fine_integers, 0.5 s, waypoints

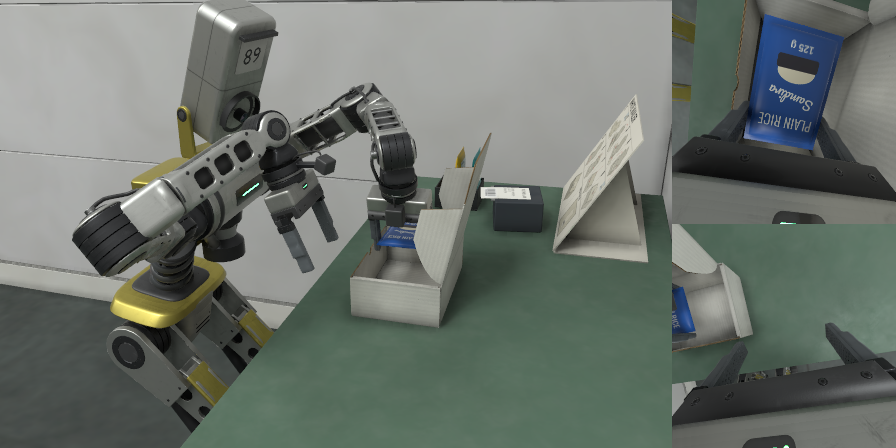R 355 -237 186, 38 1 -93, 2 -100 0, 110. L 443 -30 110, -1 25 -97, 100 2 0, 87. Base. Camera 750 -1189 661, -33 86 -39, 94 34 -4
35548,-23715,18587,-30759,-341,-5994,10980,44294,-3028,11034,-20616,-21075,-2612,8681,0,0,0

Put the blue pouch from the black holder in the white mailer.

35569,-23724,18485,-30755,-338,-5985,10980,45180,-3566,2510,-20653,-21147,-2648,8228,26,19,10
